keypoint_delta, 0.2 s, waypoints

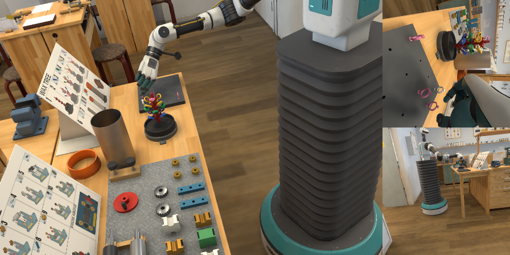R -327 743 1262, -63 77 -9, 14 0 -99, 13, tips 15 27 124, 15 67 125, 7 44 74, -10 40 66, -21 39 60. Base. Camera 1657, -10 60 79, 99 16 0

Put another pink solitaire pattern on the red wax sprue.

R498523500501500495499500507t501507499i501494499m500500499r500500499l499500499 B500500500
